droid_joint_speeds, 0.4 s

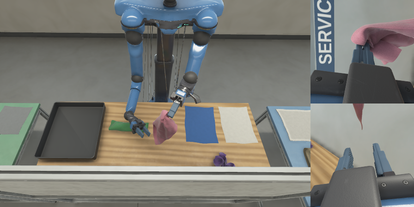R joints 9 0 84 115 -50 -144, 600 -140 230, 77 58 26, 39 -76 52, 43. L joints -17 33 127 12 -85 -94, 623 0 544, 84 -48 -25, -22 13 -97, 2. Torso joints 786. Base. Camera 1026 -81 1278, -54 0 -84, -1 100 1

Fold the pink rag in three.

[-0.19, 0.24, -0.49, 0.61, -0.02, -0.04, 0.54, -0.14, 0.04, 0.00, -0.28, -0.02, 0.10, 0.98, 0.000, 0.000, 0.000, 0.000]
